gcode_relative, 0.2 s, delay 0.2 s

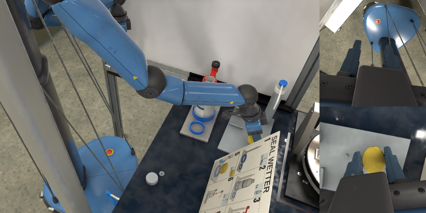R 666 -305 68, 39 -13 -91, -30 -95 1, 41. L 225 215 173, 0 0 -100, 0 -100 0, 42. Base. Camera 168 -838 915, 15 65 -74, 98 -20 2

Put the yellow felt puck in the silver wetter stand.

T1 G91 G1 X-43.3 Y19.3 Z7.0 A0.4 B0.5 C12.6 S38.2
